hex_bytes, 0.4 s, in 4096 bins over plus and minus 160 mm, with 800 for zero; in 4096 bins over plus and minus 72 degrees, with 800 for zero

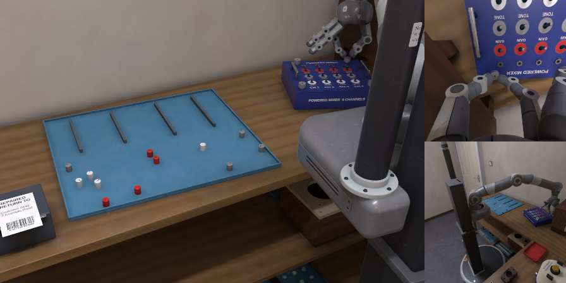R 456 639 1535, 0 100 0, -100 0 4, 8, tips 0 -16 176, 30 124 158, 0 15 178, -30 125 157. Base. Camera 1549, 0 55 84, 100 0 0

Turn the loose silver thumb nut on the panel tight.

7FF803858804800376F27800800800800800800800800800800800800800800800
